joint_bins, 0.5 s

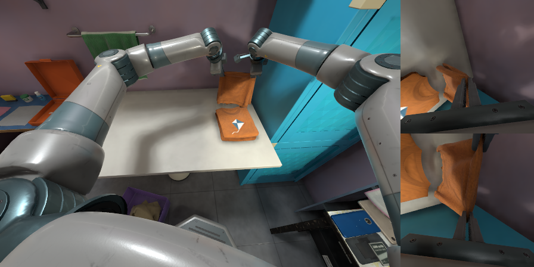R joints 98 6 -98 58 -117 68 -40, 907 -33 209, 65 -9 -75, 75 19 63, 8. L joints 90 29 -84 82 60 -65 -24, 865 134 209, 66 -14 -74, 75 19 63, 7. Torso joints 629. Base. Head 18 50. Camera 131 25 569, 61 20 -77, 31 -95 0

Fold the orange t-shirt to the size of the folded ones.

128 129 127 128 127 128 128 13 128 126 128 126 128 128 127 11 128 128 128 128 128 128
